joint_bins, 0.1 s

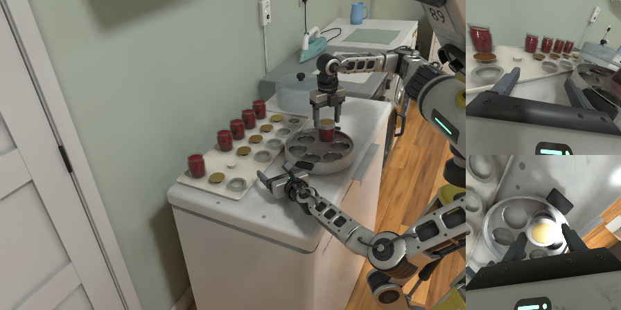R joints 119 108 -112 124 -94 99 90, 266 -445 950, 0 0 -100, -95 -30 0, 70. L joints 48 -3 -78 65 -19 2 -115, 477 -262 897, 37 -93 -9, -93 -37 0, 90. Torso joints 402. Base. Camera 566 759 1619, 3 -84 -54, -99 3 -10

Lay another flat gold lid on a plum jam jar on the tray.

129 126 133 128 132 133 130 162 128 128 128 128 128 128 128 207 128 128 128 128
